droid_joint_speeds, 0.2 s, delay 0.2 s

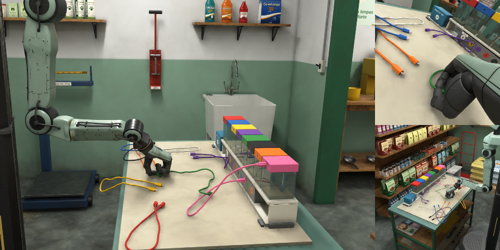R joints 23 -11 102 28 -64 -35, 467 -39 11, -3 17 -99, 99 15 0, 0, tips 23 47 128, 26 62 129, 8 52 85, -13 49 76. Torso joints 820. Base. Camera 31 -1440 595, 37 90 -24, 93 -37 2

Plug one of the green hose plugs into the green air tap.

[0.14, 0.27, 0.28, 0.17, -0.69, -0.29, 1.00, -0.008, -0.028, 0.022, -0.008, 0.027, 0.026, 0.000, 0.000, -0.013, 0.000, 0.005, -0.014, 0.000, 0.000, 0.000, 0.00]
